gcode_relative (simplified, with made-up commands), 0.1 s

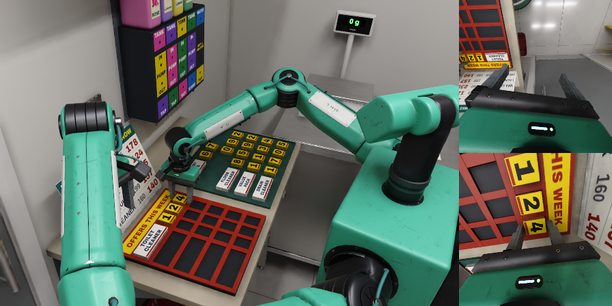R 648 -29 931, 0 0 -100, 98 21 0, 49. L 520 360 1210, 0 0 -100, 0 100 0, 110. Camera 65 701 1730, 41 -72 -56, -85 -52 5

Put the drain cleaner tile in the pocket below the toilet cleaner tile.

T1 G91 G1 X-1.1 Y-1.2 Z9.6 A0.0 B0.1 C0.0 S57.7
